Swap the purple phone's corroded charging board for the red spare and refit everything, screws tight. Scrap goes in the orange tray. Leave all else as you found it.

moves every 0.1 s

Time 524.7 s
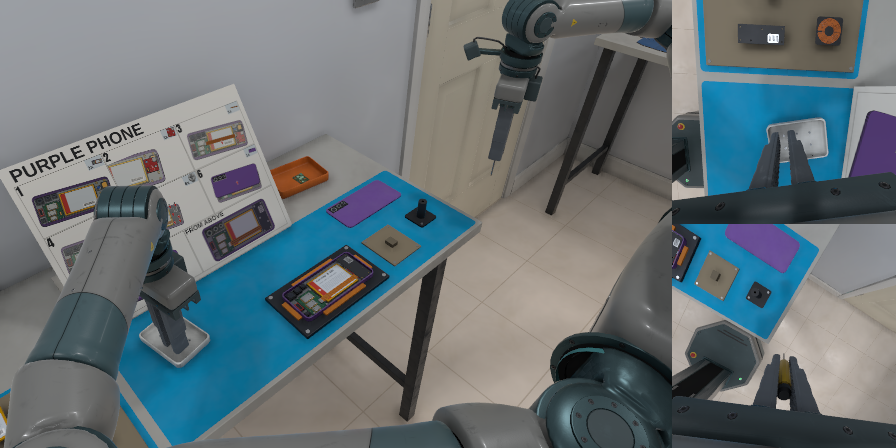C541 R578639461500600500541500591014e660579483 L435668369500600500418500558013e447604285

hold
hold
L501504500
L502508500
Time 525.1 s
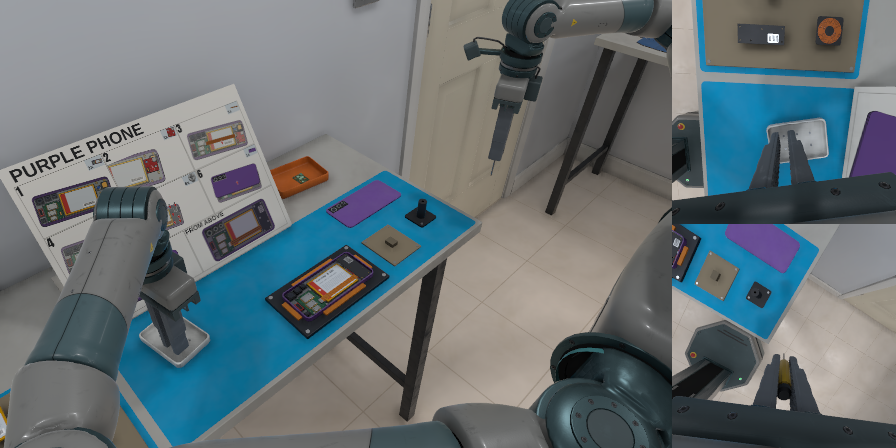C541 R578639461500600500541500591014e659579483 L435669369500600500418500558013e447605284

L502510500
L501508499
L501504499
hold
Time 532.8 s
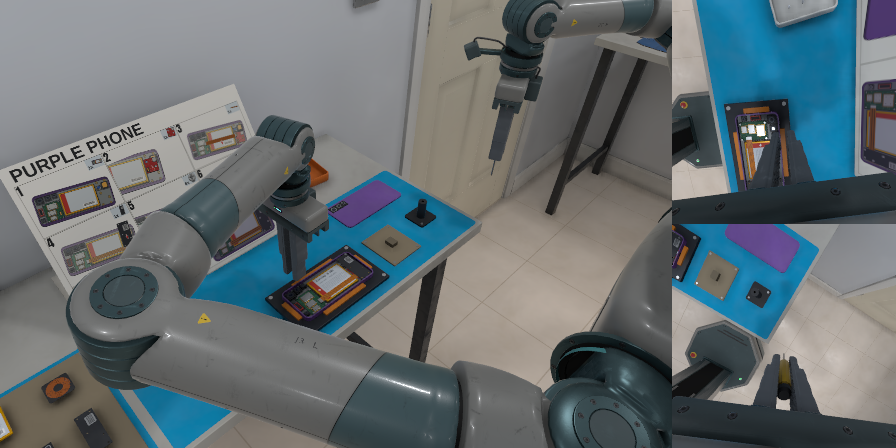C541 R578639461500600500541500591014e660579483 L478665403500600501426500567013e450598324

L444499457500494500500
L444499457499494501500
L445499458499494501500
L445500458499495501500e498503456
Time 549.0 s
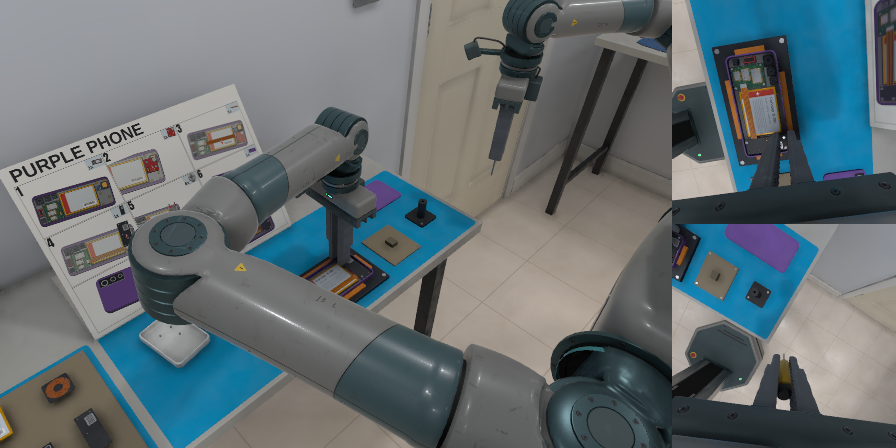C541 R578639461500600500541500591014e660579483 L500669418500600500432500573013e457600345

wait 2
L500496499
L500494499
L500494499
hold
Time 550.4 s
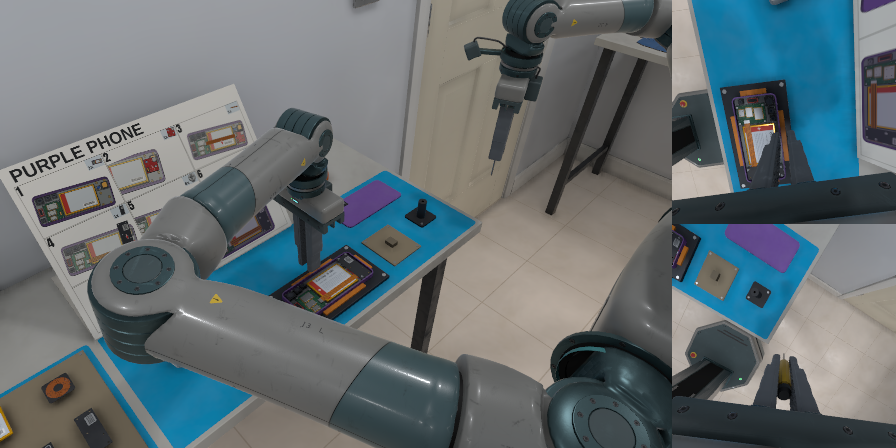C541 R578639461500600500541500591014e660579483 L484665408500600500429500570013e452598332

L443498462500494500500
L443499462500494500500
L443499462499494501500
L443500463499494501500
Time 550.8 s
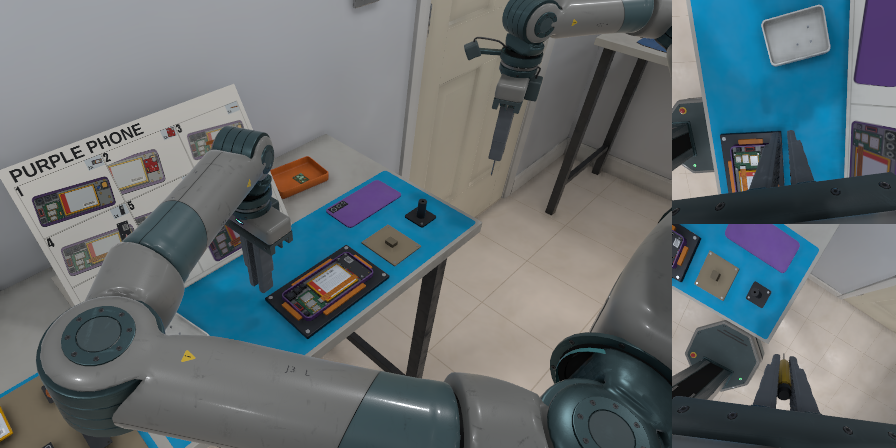C541 R578639461500600500541500591014e660579483 L464665396500600500424500565013e448600314

L444499463500494501500
L444500463500494500500e498502462
L445501464500495500500e499503466
L448504466500495501500
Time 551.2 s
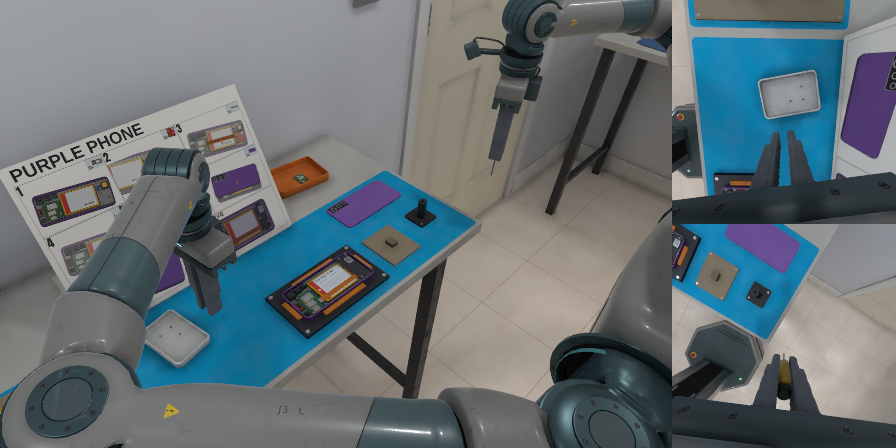C541 R578639461500600500541500591014e660579483 L444665383501600500420500560013e447601299

L459508472
L471510480
L484507489
hold
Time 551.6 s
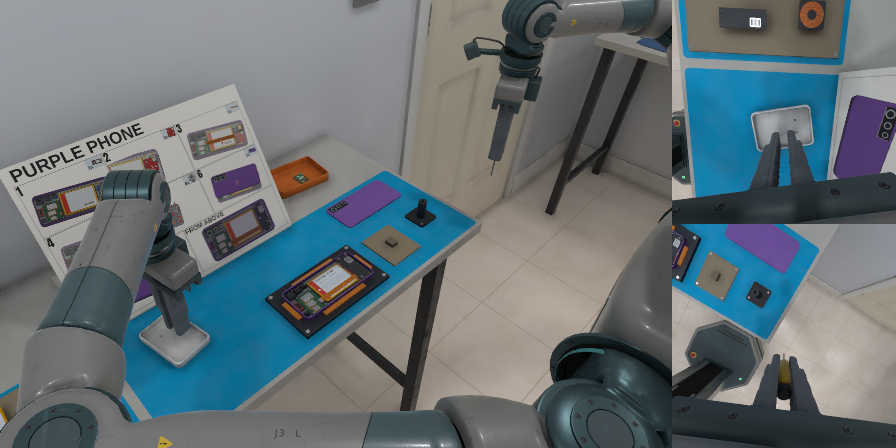C541 R578639461500600500541500591014e660579483 L434668377500600500419500558013e446603293

hold
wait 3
L501499500
L502499500
hold
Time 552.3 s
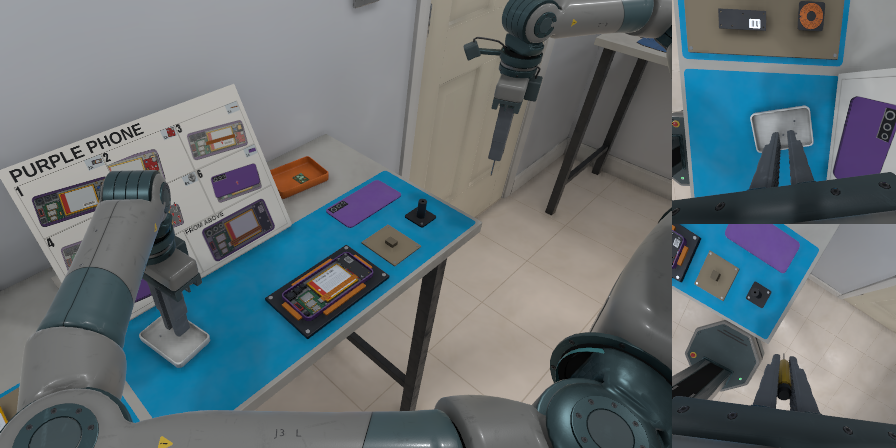C541 R578639461500600500541500591014e660579483 L434668377500600500418500558013e446603292

hold
L501499500
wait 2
L500504499
L500508498
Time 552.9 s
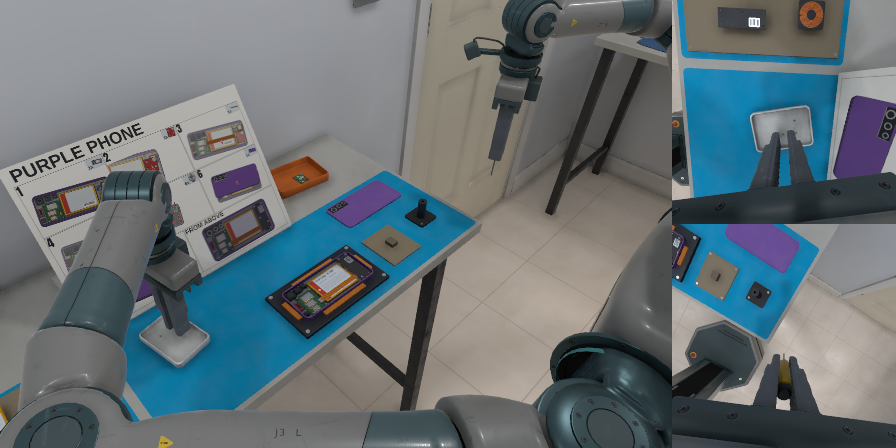C541 R578639461500600500541500591014e660579483 L434669377500600500418500558013e446604293

L500510498
L501509498
L501505499
hold
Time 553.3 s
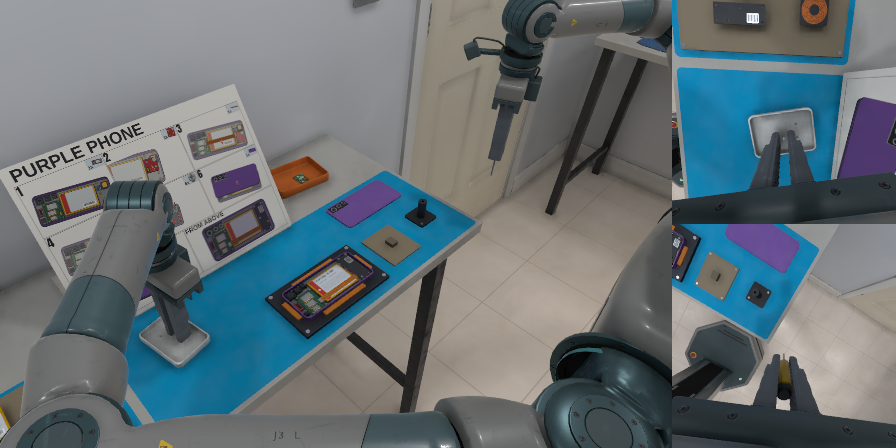C541 R578639461500600500541500591014e660579483 L434672377500600500418500558013e446605292

hold
L501499499500500500497
hold
L501499499500500500497
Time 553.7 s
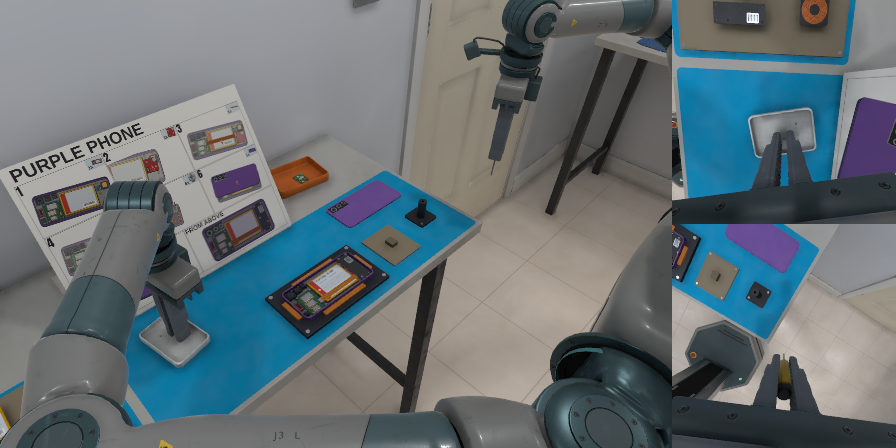C541 R578639461500600500541500591014e660579483 L434672377500600500418500558003e446605292

hold
L501499500500500500497
hold
hold
L501489500500500500508
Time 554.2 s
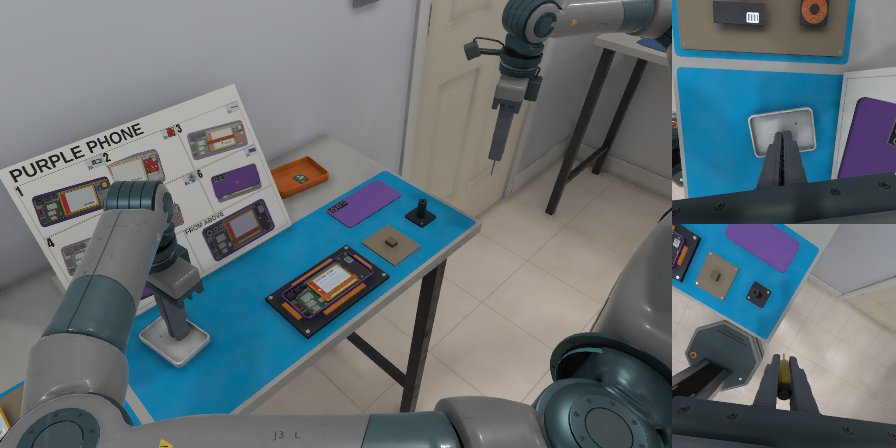C541 R578639461500600500541500591014e660579483 L434672377500600500418500558003e446605292

L505481501
L520477508500501500500
L539482515500503500500
L554489522499505500500e500490523
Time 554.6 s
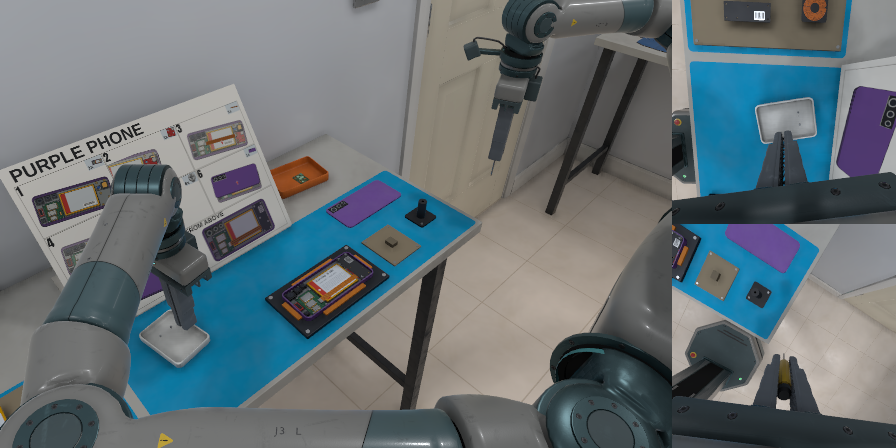C541 R578639461500600500541500591014e660579483 L439666379500600500419500559003e446603294

L561494525500505500500
L563497526500505499500
L564499526500505499500
L564500526500505499500
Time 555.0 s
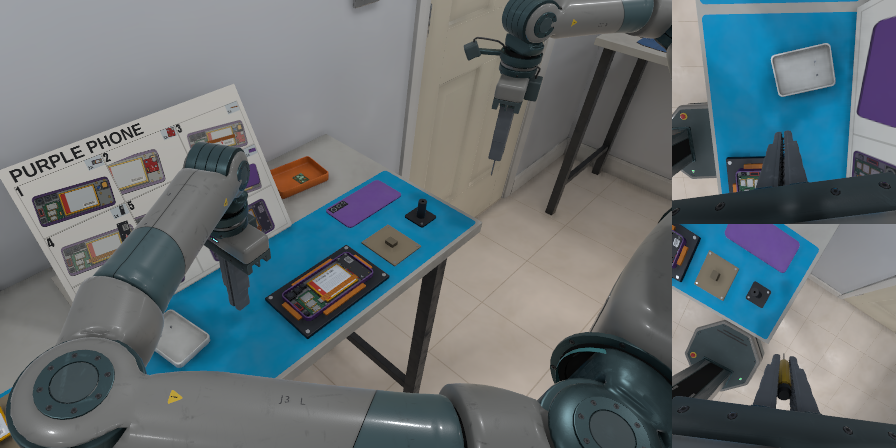C541 R578639461500600500541500591014e659579483 L461665388499600500423500564003e447600304

L564500526500505499500e504495542
L564499526500505499500
L564499526500505499500
L564499526500505499500
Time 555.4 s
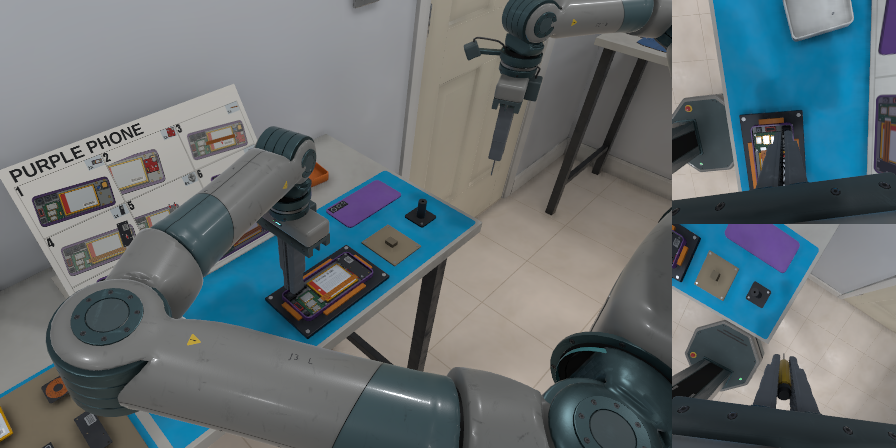C541 R578639461500600500541500591014e659579483 L483665397500600499427500568003e449598320

L563500526501505500500
L562501525501504500500e517496553
L559504524500504500500e518497551
L547507519e516501542
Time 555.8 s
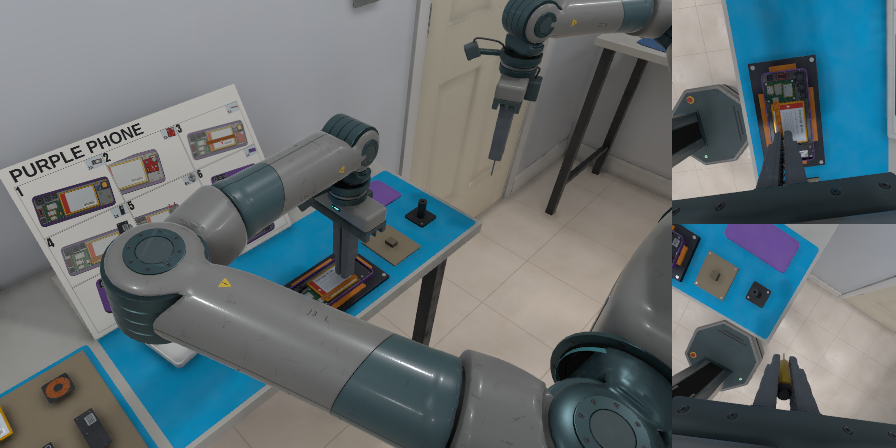C541 R578639461500600500541500591014e659579483 L505665406499600500431500572003e455596339

L534509513e512504530
L518507506501500499500
hold
L502500499
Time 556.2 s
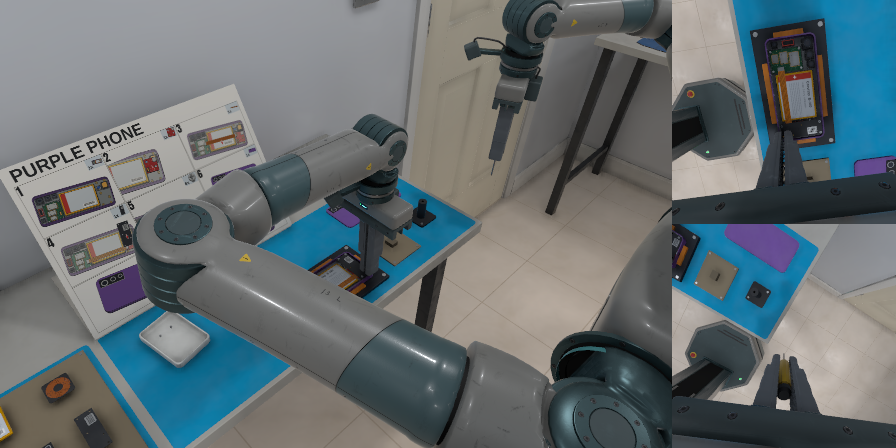C541 R578639461500600500541500591014e659579483 L514668410500600500431500573003e458597346

hold
hold
L500500499500500500490
L500502499
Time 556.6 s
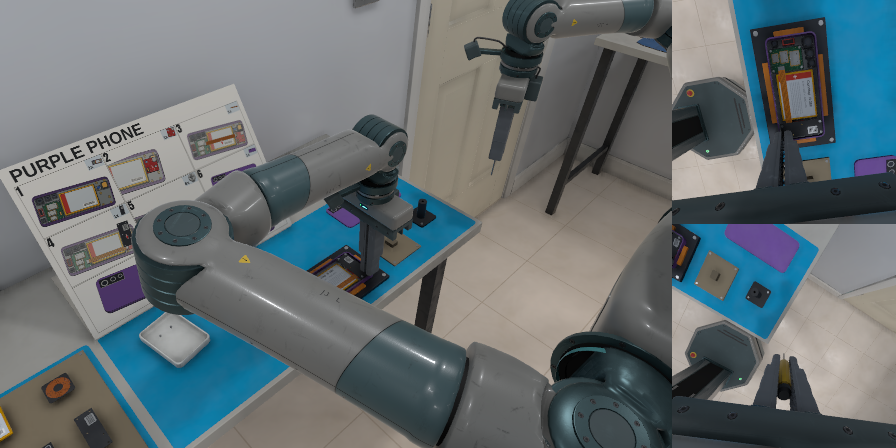C541 R578639461500600500541500591014e660579483 L514668410500600500431500573003e458597346

hold
L500502499
hold
L500500499500500500510
